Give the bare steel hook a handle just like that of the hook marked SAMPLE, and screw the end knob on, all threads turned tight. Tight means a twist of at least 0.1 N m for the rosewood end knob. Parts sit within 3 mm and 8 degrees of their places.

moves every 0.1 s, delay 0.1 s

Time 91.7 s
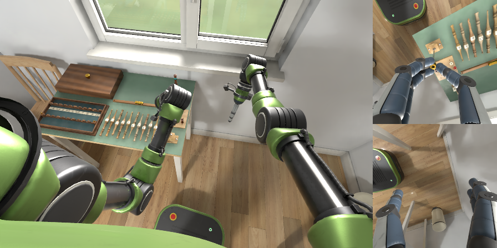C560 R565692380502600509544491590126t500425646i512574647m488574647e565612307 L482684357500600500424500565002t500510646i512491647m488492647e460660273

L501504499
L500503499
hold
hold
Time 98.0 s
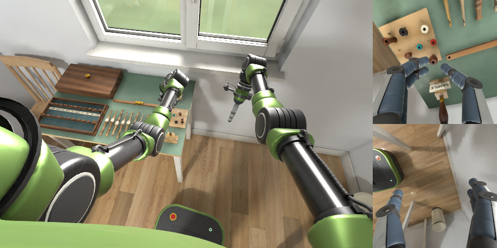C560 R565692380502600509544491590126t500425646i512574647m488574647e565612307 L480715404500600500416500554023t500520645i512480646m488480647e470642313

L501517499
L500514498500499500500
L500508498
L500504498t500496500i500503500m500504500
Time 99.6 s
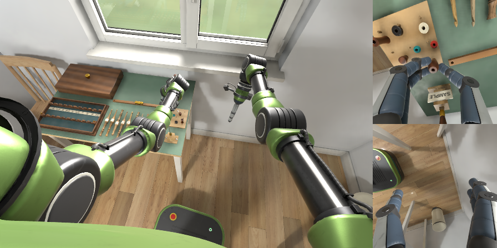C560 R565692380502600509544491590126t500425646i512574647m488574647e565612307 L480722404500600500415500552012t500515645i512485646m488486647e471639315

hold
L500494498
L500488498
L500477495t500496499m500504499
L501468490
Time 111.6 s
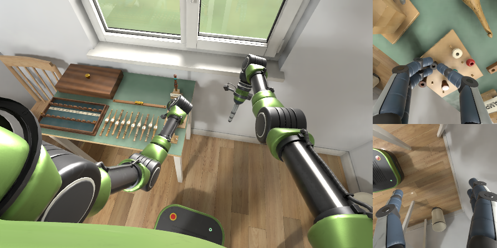C560 R565692380502600509544491590126t500425646i512574647m488574647e565612307 L489727383500600500445500584007t500513645i512488646m488489646e466655289

L499477498
L499464496
L499452490
L498444484
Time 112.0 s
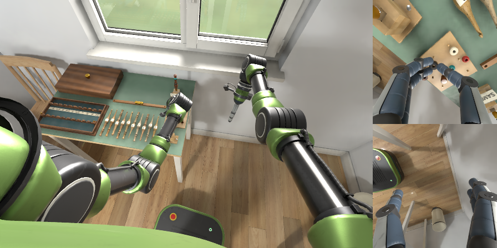C560 R565692380502600509544491590126t500425646i512574647m488574647e565612307 L488720382500600500445500584007t500513645i512488646m488489647e465655287

L497441476
L496441470500499500500
L496442466
L495443465
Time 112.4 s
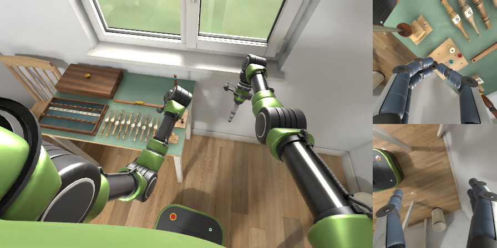C560 R565692380502600509544491590126t500425646i512574647m488574647e565612307 L487701375500600501445500583007t500513645i512488646m488489647e463657282

L495445465
L495449467i500503499m500505498
L496458470
L497469475
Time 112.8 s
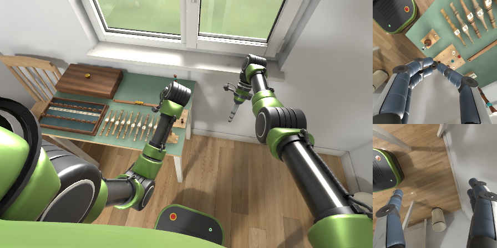C560 R565692380502600509544491590126t500425646i512574647m488574647e565612307 L486683364500600501444499583007t500513645i512488646m488489646e461659276

L498484482499499500500
L499496489
L500504494
L500507497
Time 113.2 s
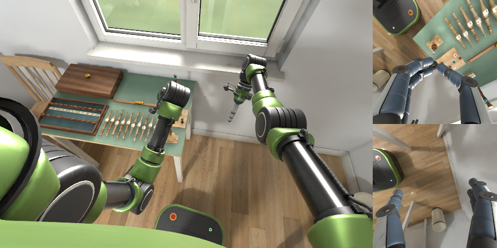C560 R565692380502600509544491590126t500425646i512574647m488574647e565612307 L485678358500600500444500583007t500513645i512488646m488489646e460659273

L500507499
L500505499
L500503499
hold
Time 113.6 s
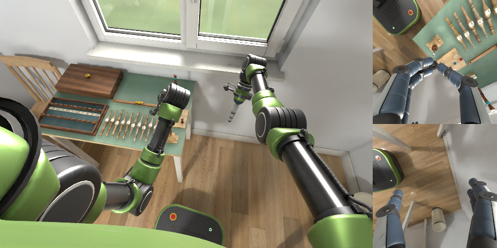C560 R565692380502600509544491590126t500425646i512574647m488574647e565612307 L485680358500600500444500583007t500513645i512488646m488489646e460660272

L500501499
hold
hold
hold
hold
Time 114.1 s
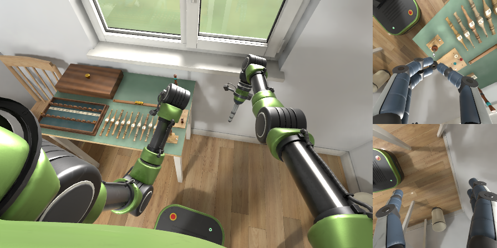C560 R565692380502600509544491590126t500425646i512574647m488574647e565612307 L485681358500600500444500583007t500513645i512488646m488489646e460660272

L497502496502500500500
L494505494503500499500
L492507492504500499500
L492507493
L495508494502500499500
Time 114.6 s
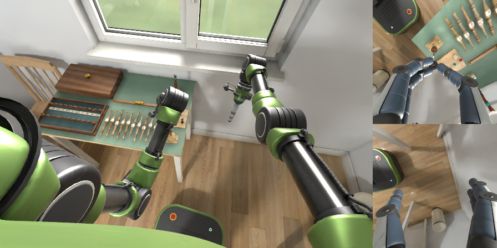C560 R565692380502600509544491590126t500425646i512574647m488574647e565612307 L483682357501600502444499583007t500513645i512488646m488489646e458660269

L497507497
L499507498
L500505499
L500504499
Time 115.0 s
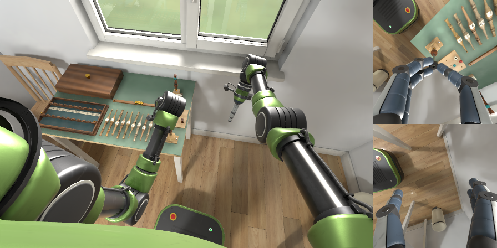C560 R565692380502600509544491590126t500425646i512574647m488574647e565612307 L482685356502600504444498583007t500513645i512488646m488489646e457661266

hold
hold
hold
L500506499
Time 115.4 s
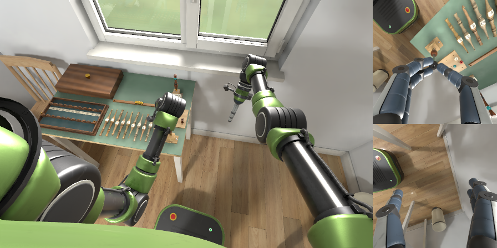C560 R565692380502600509544491590126t500425646i512574647m488574647e565612307 L482686356502600504444498583007t500513645i512488646m488489646e456661265

L501513500499500501500
L501523500498500501500
L501529501497500501500
L500529500497500501500
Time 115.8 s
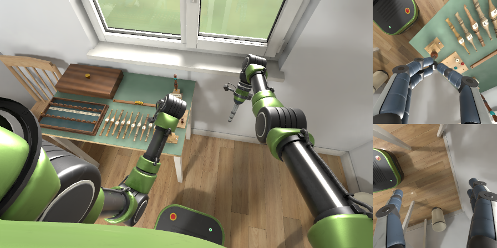C560 R565692380502600509544491590126t500425646i512574647m488574647e565612307 L482691356501600503444498583007t500513645i512488646m488489646e456661265

L500525500
L500517499
L500511499
L500506499
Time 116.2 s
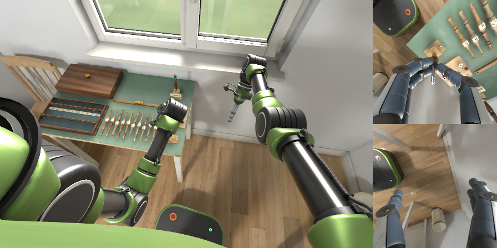C560 R565692380502600509544491590126t500425646i512574647m488574647e565612307 L482699356500600500444500583007t500513645i512488646m488489646e456661265

Lt500497499i500503499m500503499
Lt500499500i500501500m500501500
L500500499t500501500i500499500m500499500
Lt500502500i500498500m500498500
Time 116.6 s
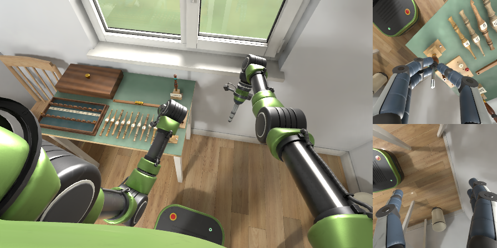C560 R565692380502600509544491590126t500425646i512574647m488574647e565612307 L482700357500600500444500583007t500513645i512488646m488489646e456661265

Lt500503500i500496500m500496500
Lt500504500i500495500m500495500
Lt500508500i500491500m500491500
Li500493500
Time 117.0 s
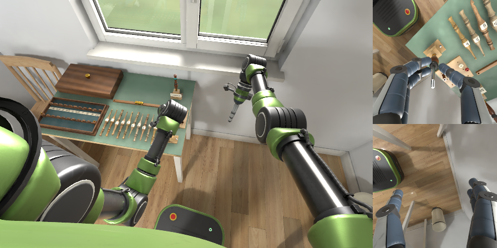C560 R565692380502600509544491590126t500425646i512574647m488574647e565612307 L482700357500600500444500583016t500517645i512484647m488485647e456661265

hold
hold
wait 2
L495498494
L489496490
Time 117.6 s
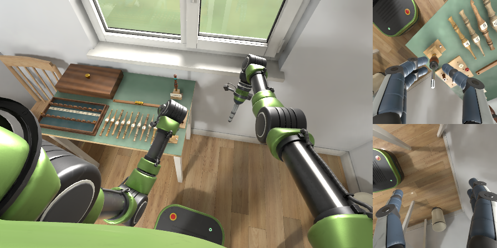C560 R565692380502600509544491590126t500425646i512574647m488574647e565612307 L482700357500600500444500583028t500523645i512478647m488478647e456661265

L484495485
L483493484
L492493489
L504491498500499500500t500496500i500504500m500504500
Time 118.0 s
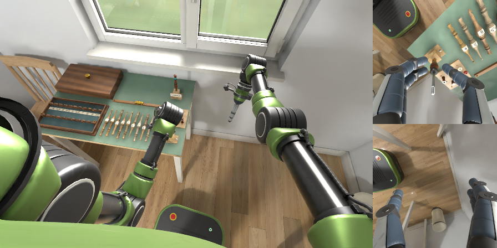C560 R565692380502600509544491590126t500425646i512574647m488574647e565612307 L479699354500600500444500583028t500523645i512478647m488478647e454661260

L523491511500498500500i500505500m500505500
L537493523t500496500i500505500
L544499535500498500500i500502499
L543507542500497500500t500495499i500504499m500504499
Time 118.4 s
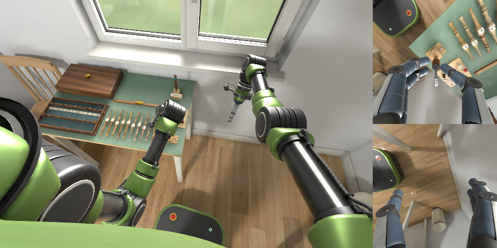C560 R565692380502600509544491590126t500425646i512574647m488574647e565612308 L483697355500600501443500582020t500519645i512482647m488482647e456661265

L534518547t500499500i500501500m500501500
L524528549500498500500t500496499i500503500m500503499
L513534546t500501501i500499501m500499501
L507535541m500499500
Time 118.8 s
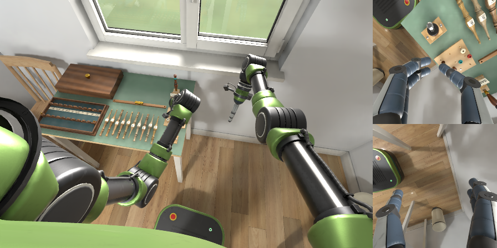C560 R565692380502600509544491590126t500425646i512574647m488574647e565612307 L495701369500600500440500580015t500517645i512484646m488484646e465658280

L503531531501499500500
L501525521t500501500m500499500
L500518511
L499512505
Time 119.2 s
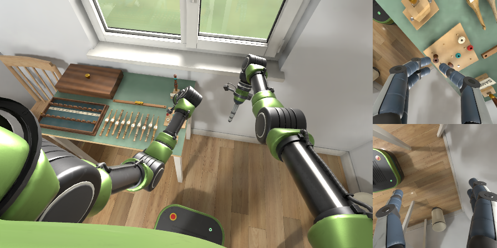C560 R565692380502600509544491590126t500425646i512574647m488574647e565612307 L497712381499600500440500580017t500517646i512484647m488484646e469654290

L499508501
hold
L500502499
L500501499
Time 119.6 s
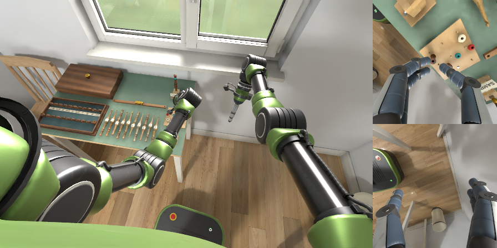C560 R565692380502600509544491590126t500425646i512574647m488574647e565612307 L497716383500600500439500580017t500518645i512484647m488484646e469653291

hold
hold
hold
L500504498
L501510498500500499500
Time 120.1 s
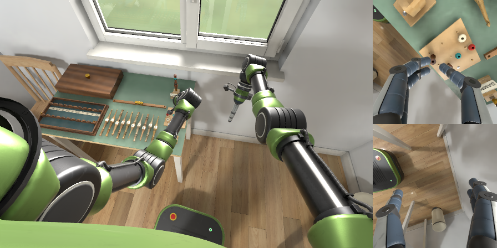C560 R565692380502600509544491590126t500425646i512574647m488574647e565612307 L497716383500600500439500580017t500518645i512484647m488484646e469653291

L501515498
L501517498
L500517499
L500515499
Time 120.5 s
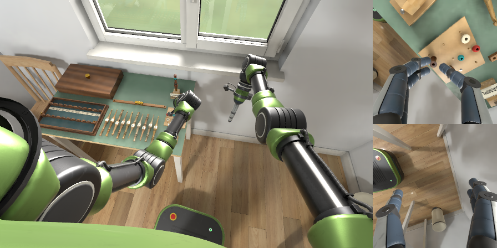C560 R565692380502600509544491590126t500425646i512574647m488574647e565612307 L497720383500600500439500580017t500518645i512484647m488484646e469653291

L500511499
L500508498
L500504499
L500502499t500496500i500505500m500504500
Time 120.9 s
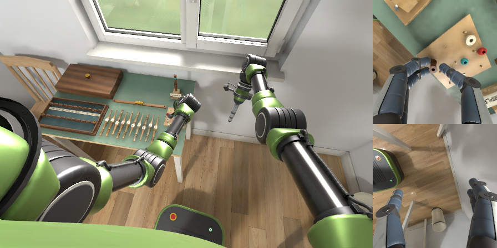C560 R565692380502600509544491590126t500425646i512574647m488574647e565612307 L497725383500600500439500580017t500518645i512484647m488484646e470653292

L500501499t500495500m500505500
Lt500495500i500505500
Lt500495500i500505500m500505500
Lt500495500i500505500m500505500
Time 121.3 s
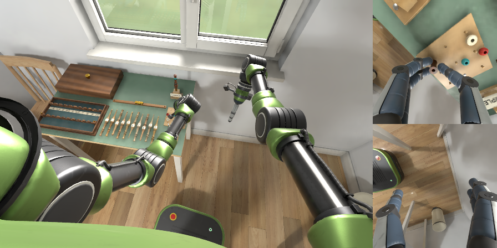C560 R565692380502600509544491590126t500425646i512574647m488574647e565612307 L497725383501600500439500580010t500514645i512487647m488487647e470653292

Lt500495500i500505500m500505500
Lt500499500i500505500m500505500
Lt500498499i500501499m500502499
Lt500496498i500501499m500503498
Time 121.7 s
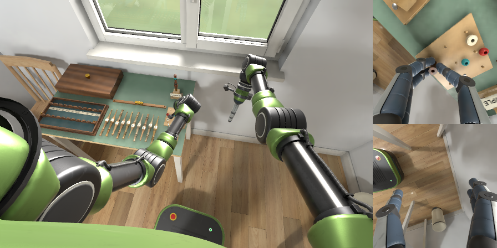C560 R565692380502600509544491590126t500425646i512574647m488574647e565612307 L497726383500600500439500580001t500510646i512492647m488491647e470653292

Lt500494498i500501499m500503498
hold
Lt500496499i500502500m500504499
hold
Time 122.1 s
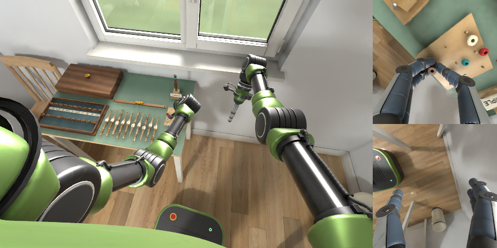C560 R565692380502600509544491590126t500425646i512574647m488574647e565612307 L497726383500600500439500580000t500508645i512493646m488491647e470653292

hold
hold
L499494499
L499487498
L498473495
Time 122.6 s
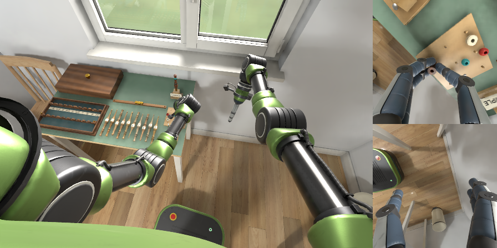C560 R565692380502600509544491590126t500425646i512574647m488574647e565612307 L497726383500600500439500580000t500509646i512493647m488491647e470653292

L496460490
L491449481
L487444473
L484441467
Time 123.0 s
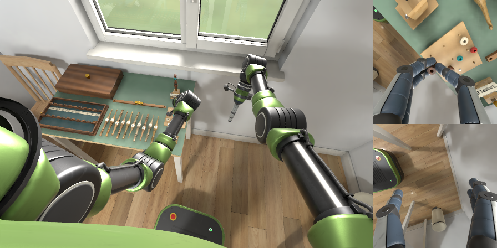C560 R565692380502600509544491590126t500425646i512574647m488574647e565612307 L496715380501600501439500580000t500508645i512493647m488491647e468655288

L483440464
L483441464
L484444466
L486453471
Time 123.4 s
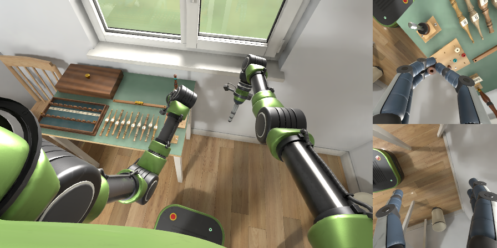C560 R565692380502600509544491590126t500425646i512574647m488574647e565612307 L491696370501600501439500580000t500508645i512493647m488491647e463658279

L488462476
L492473483
L494481488
L497488492
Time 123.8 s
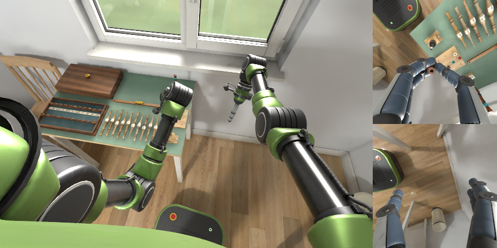C560 R565692380502600509544491590126t500425646i512574647m488574647e565612307 L486682362501600501439500580000t500508645i512493647m488491647e461659275

L498491495
L499494496
L499496497
hold
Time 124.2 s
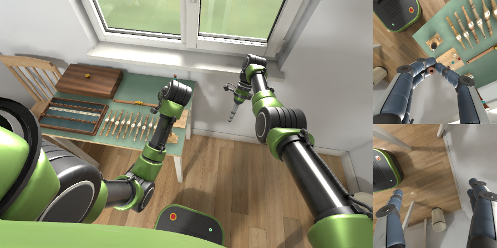C560 R565692380502600509544491590126t500425646i512574647m488574647e565612307 L485679360501600500439500580000t500508645i512493647m488491647e461659275

L499498498
hold
hold
hold
